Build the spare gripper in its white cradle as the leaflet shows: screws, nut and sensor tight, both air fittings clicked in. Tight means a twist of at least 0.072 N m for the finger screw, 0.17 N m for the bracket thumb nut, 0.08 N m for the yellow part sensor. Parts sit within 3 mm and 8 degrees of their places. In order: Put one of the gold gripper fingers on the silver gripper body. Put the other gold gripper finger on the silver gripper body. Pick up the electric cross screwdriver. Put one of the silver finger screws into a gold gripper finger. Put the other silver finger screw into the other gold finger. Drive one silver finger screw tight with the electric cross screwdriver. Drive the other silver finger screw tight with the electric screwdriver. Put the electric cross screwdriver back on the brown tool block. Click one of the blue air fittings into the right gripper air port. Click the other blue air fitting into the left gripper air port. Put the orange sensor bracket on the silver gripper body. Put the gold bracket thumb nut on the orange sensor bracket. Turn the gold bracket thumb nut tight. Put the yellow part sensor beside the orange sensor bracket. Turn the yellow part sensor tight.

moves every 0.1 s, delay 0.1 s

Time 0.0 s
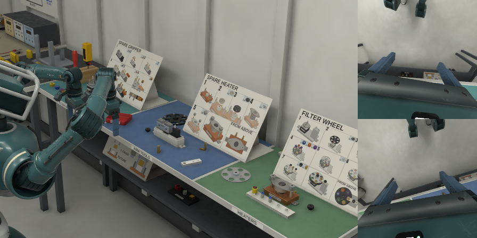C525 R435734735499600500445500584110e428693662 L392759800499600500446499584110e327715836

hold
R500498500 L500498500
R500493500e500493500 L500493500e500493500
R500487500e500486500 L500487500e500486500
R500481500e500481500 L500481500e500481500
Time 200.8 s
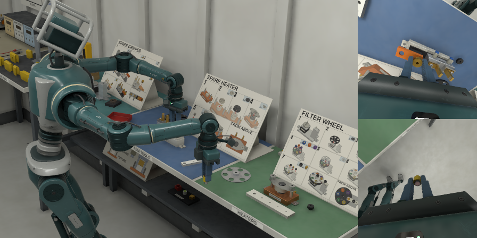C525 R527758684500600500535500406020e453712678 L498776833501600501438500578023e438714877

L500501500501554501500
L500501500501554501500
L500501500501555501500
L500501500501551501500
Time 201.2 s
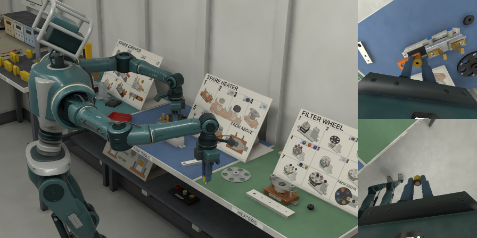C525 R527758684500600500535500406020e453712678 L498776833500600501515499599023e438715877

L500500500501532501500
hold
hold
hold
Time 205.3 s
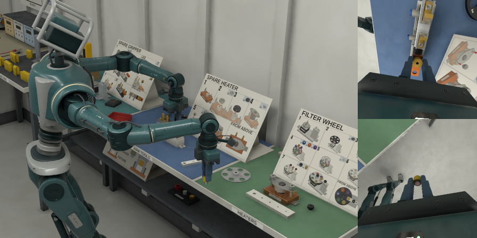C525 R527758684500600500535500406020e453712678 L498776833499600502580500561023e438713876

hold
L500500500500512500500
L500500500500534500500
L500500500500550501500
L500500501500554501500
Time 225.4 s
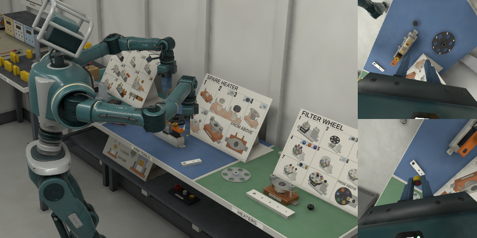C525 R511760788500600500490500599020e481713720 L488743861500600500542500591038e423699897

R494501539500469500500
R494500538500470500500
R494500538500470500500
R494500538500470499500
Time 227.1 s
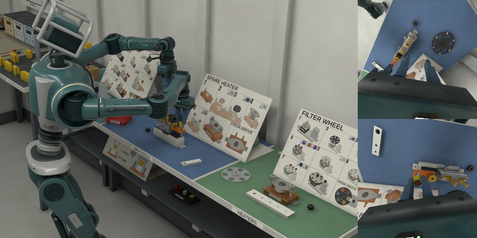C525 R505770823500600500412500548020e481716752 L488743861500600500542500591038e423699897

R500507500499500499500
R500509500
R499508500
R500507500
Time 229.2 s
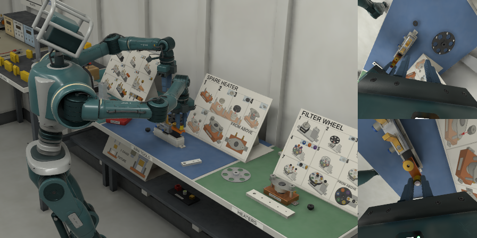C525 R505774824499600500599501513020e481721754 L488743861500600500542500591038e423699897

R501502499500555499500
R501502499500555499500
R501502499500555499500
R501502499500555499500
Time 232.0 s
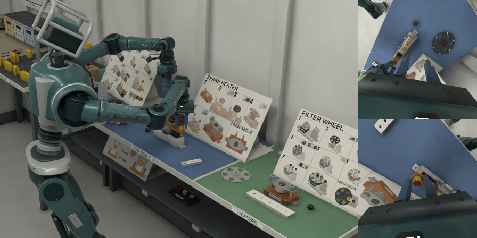C525 R505775823500600500403500478031e480727753 L488743861500600500542500591038e423699897

R501499500499447500500
R500500500499446500500
R500500501500446500500
R500500500500445500500
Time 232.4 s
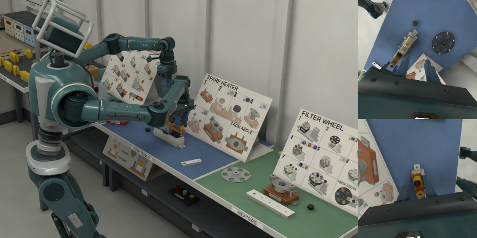C525 R505775823500600500441500419031e480725753 L488743861500600500542500591038e423699897

R501500500500445500500
R500500501500446500500
R500499501500446500500
R500500500500446500500
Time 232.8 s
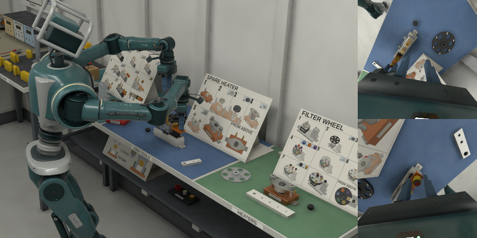C525 R506774824500600500520500402031e481723753 L488743861500600500542500591038e423699897

R500500500500446500500
R499499501499445500500
R499499501499445500500
R500500501500446500500
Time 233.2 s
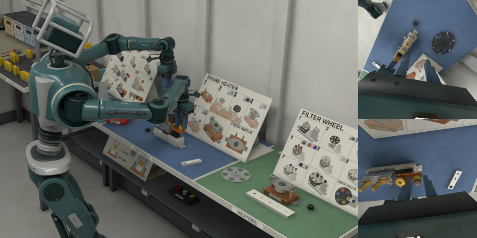C525 R505774824500600499586500449031e481721753 L488743861500600500542500591038e423699897

R500500500500446500500
R499500499500445500500
R499500500500446500500
R500500500499446500500
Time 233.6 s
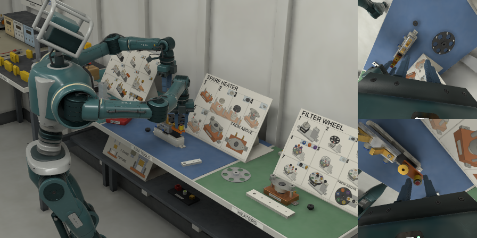C525 R505774824500600500592500538031e481720753 L488743861500600500542500591038e423699897

R500500500499445500500
R499500500500446500500
R499500499500446501500
R500500499499446500500
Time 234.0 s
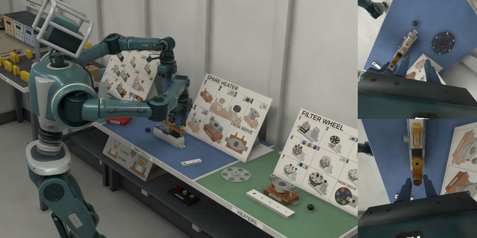C525 R505774823500600500534500594031e481719753 L488743861500600500542500591038e423699897

R500500500499446500500
R500500500499446500500
R500500499500446500500
R500499499500445500500
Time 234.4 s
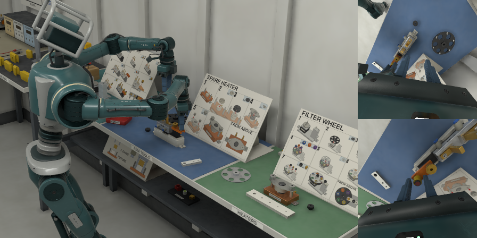C525 R505774823500600500454500589031e481718752 L488743861500600500542500591038e423699897

R501499500499446500500
R501500500499450500469
R500500500500468500500
hold
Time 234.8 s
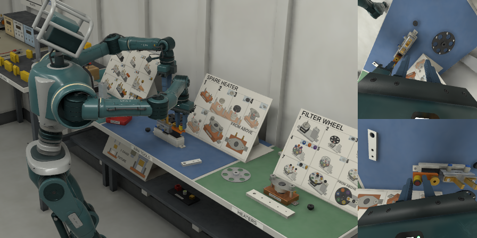C525 R505774823501600500412501548020e481717752 L488743861500600500542500591038e423699897

hold
R500500500500504500500
R500500500500523500500
R500500500500544500500
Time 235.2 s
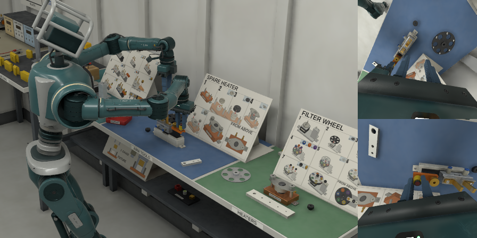C525 R505774823501600500426501568019e481718752 L488743861500600500542500591038e423699897

R500500500500552500500
R500500500501554500500
R500500500501555500500
R500500500501555500500
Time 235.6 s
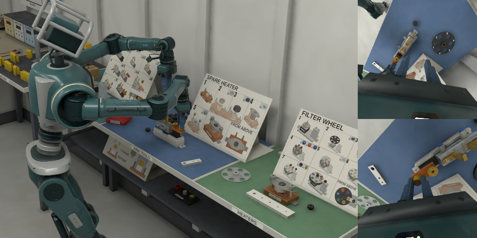C525 R505774824500600499490501599019e481718753 L488743861500600500542500591038e423699897

R500500500501554500500
R500500500501554500500
R501500500501554500500
R501500500500555500500e499506501
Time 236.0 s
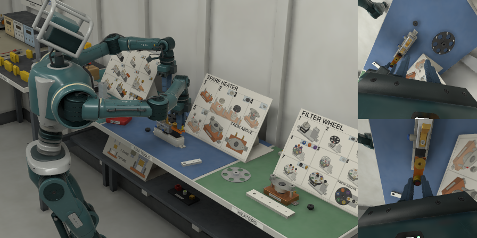C525 R505774824500600500566500575019e481719753 L488743861500600500542500591038e423699897

R501500500500554500500
R501500500501554499500
R501500500500555499500
R501500500500554500500
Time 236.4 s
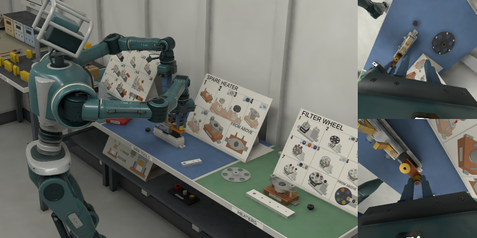C525 R505774824499600500600501492019e481721753 L488743861500600500542500591038e423699897

R501500500500554499500
R501500499500554499500
R501500499500555499500
R501500499500555499500
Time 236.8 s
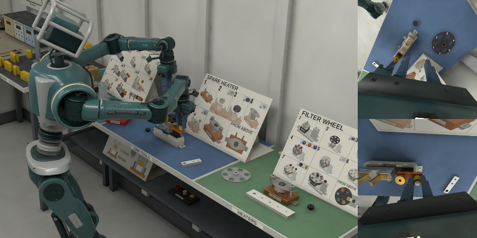C525 R505774824500600500569500428019e481722753 L488743861500600500542500591038e423699897

R501500499500554499500
R500500499500554500500
R500500499500555500500
R500500499500555500500
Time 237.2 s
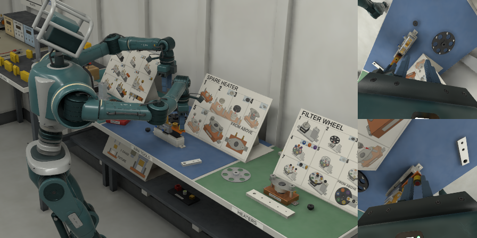C525 R506774824500600500494500400019e481724753 L488743861500600500542500591038e423699897

R500500499500554500500
R500500499499554500500
R500500499499554500500
R500500499500555499500
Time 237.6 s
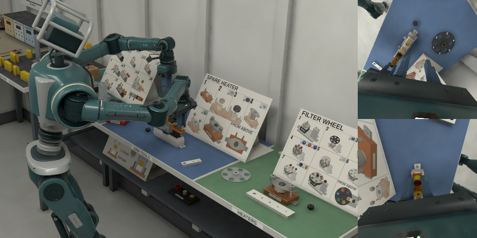C525 R505775823500600500416500445019e480725753 L488743861500600500542500591038e423699897

R500500499500554499500
R500500500500551500500
R500500500500532500500
hold
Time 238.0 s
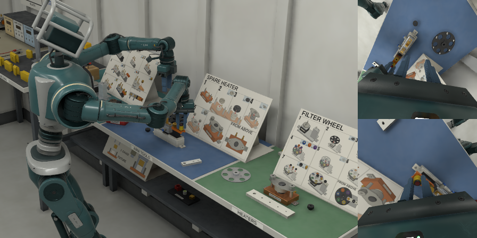C525 R505775823500600500400500500019e480727753 L488743861500600500542500591038e423699897

hold
hold
R500500500500500500511
hold
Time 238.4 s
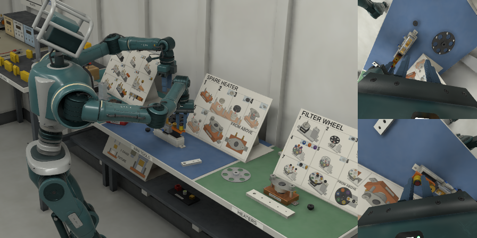C525 R505775823500600500400500502024e480727753 L488743861500600500542500591038e423699897

R500500500
hold
R500500500500488499500
R500500500500466500500
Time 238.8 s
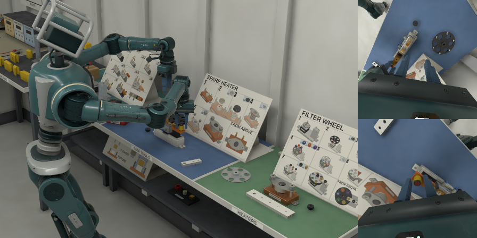C525 R505775823500600500401500487030e480727753 L488743861500600500542500591038e423699897

R501500500499451500500
R501500500499446500500
R500500501500445500500
R500500501500446500500
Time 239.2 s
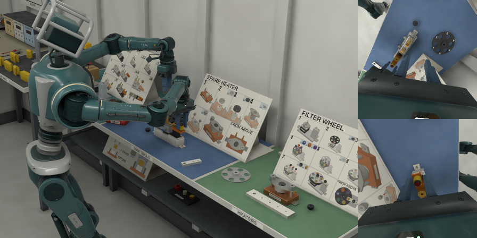C525 R506775823500600500434500425030e480725753 L488743861500600500542500591038e423699897

R500500500500446500500
R500500501500445500500
R500500501499445500500
R500500501499446500500
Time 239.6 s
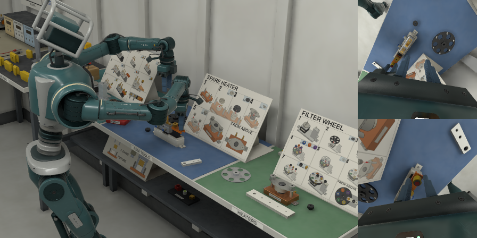C525 R506775824500600500510500401030e481723753 L488743861500600500542500591038e423699897

R500500500500446500500
R500500500500446500500
R500500500500446500500
R499500501499446500500
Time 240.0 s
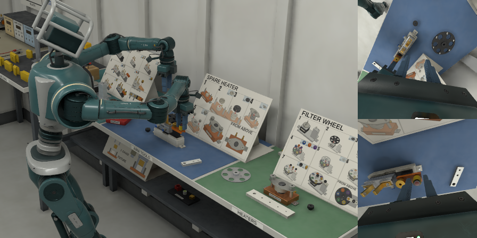C525 R506775824500600500580500440030e481721753 L488743861500600500542500591038e423699897

R499500500499445500500
R499500500500446500500
R500500500500446500500
R500500500499446500500
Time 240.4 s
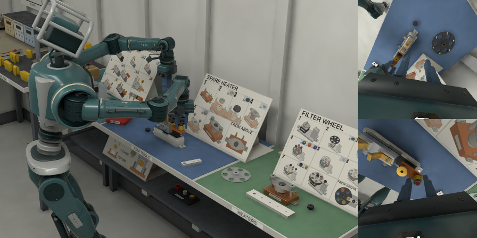C525 R505775824500600500598500518030e481720753 L488743861500600500542500591038e423699897

R499500500499445500500
R499500500500445501500
R500500499500446501500
R500500499499446500500
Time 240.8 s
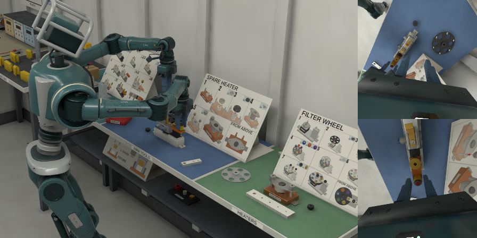C525 R505775824500600500553500585030e481719753 L488743861500600500542500591038e423699897

R500500500499445500500
R500500500500445500500
R500500499500446500500
R500500499499446500500
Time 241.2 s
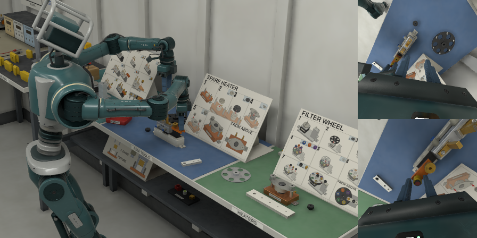C525 R505775823500600500473500596030e481718752 L488743861500600500542500591038e423699897

R500499500499446500500
R500499500500446500500
R500500499500458500470
R501501499499480500500
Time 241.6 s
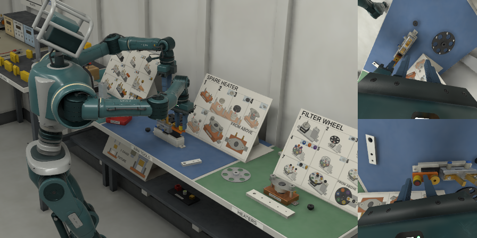C525 R505775823500600500415500552026e481717752 L488743861500600500542500591038e423699897

hold
R500500500500500500500
R500500500
hold
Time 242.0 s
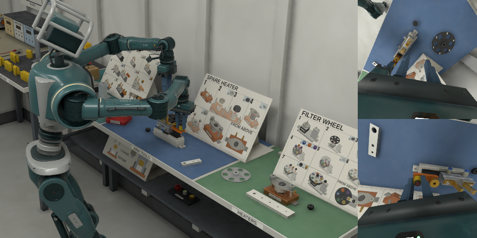C525 R505775823500600500412501548019e481717752 L488743861500600500542500591038e423699897

R500500500500512500500
R500500500500534500500
R500500501500550500500
R500500501501554500500
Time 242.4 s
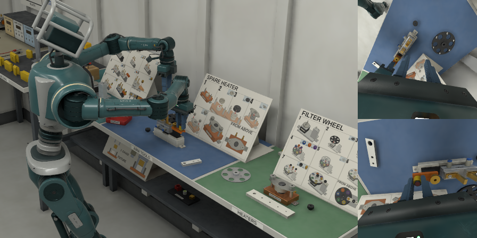C525 R505775823500600499450501587019e481718753 L488743861500600500542500591038e423699897

R500500500501554500500
R500500500501554500500
R501500500501555500500e500506501
R501500500501555500500
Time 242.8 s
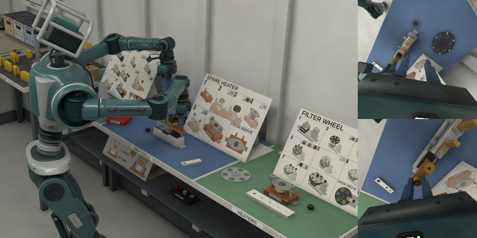C525 R505775824500600499520501598019e481719753 L488743861500600500542500591038e423699897

R501500500501554500500
R501500500501555500500
R501500499500555500500
R501501499500555500500
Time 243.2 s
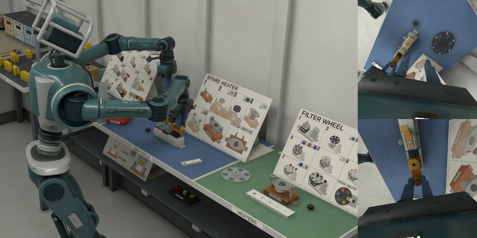C525 R505775824500600500591501542019e481720753 L488743861500600500542500591038e423699897

R501501499500554499500
R501501499500554499500
R501501498500555500500
R501501498500554500500
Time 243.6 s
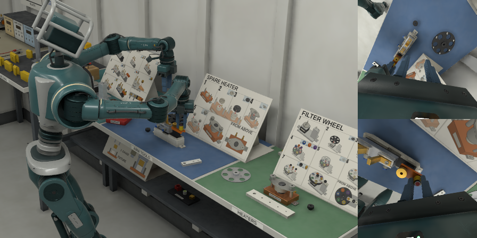C525 R505775824500600501592500462019e481721753 L488743861500600500542500591038e423699897

R501501498500554500500
R500501499499554500500
R500501499499554500500
R500501499499554500500
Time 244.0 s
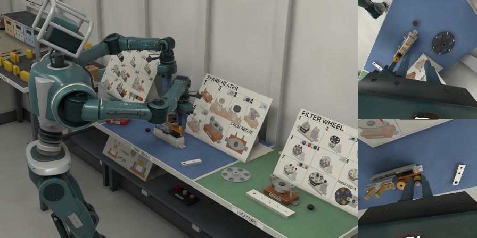C525 R506775824500600500544501410019e481722753 L488743861500600500542500591038e423699897

R500501499500554500500
R499501499500555499500
R499501499499555499500
R499501499500555500500
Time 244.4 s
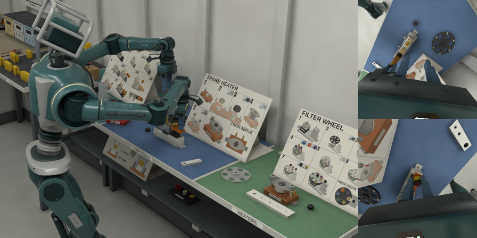C525 R506775823500600500454500411019e481724753 L488743861500600500542500591038e423699897

R499501500500554500500
R499501500500554500500
R499501500500555500500
R499501500500554500500
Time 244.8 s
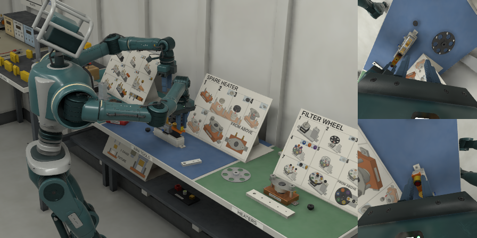C525 R505775823500600500407500464019e480726753 L488743861500600500542500591038e423699897

R500501501500542500500e498507502
R500500501500520499500
hold
hold
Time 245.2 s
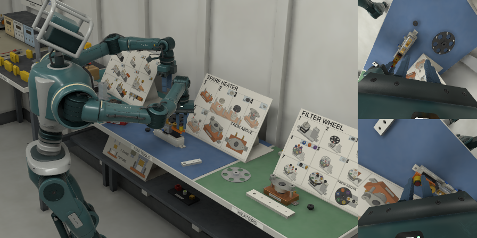C525 R505775823500600499400500502019e480727753 L488743861500600500542500591038e423699897

R500500500500500500511
hold
hold
hold
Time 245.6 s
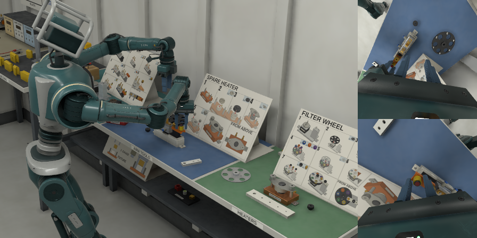C525 R505775823500600499400500502030e480727753 L488743861500600500542500591038e423699897

R501500500500496499500
R501500500500477500500
R500500500500456500500
R500500500500448500500
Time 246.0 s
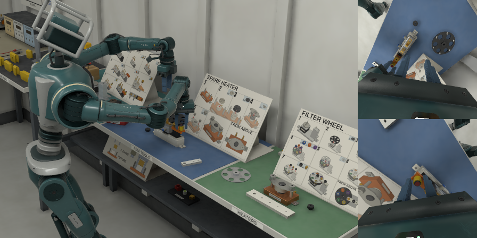C525 R505775823500600500409500459030e480726753 L488743861500600500542500591038e423699897

R501500501499446500500
R501500501499446500500
R500500501500446500500
R500500500500446500500
